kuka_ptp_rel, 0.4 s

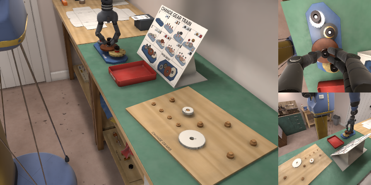R joints 121 -21 -142 108 -22 12 -143, 559 208 944, -1 1 -100, 100 -8 -1, 17, tips 0 -21 176, 15 18 177, -15 19 177. Torso joints 832. Base. Camera 317 -1288 1571, 23 81 -54, 96 -27 1

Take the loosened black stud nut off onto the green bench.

PTP_REL {A1 0.52, A2 0.17, A3 0.41, A4 0.16, A5 -0.15, A6 0.44, A7 -0.21}
GRIP(2.1)
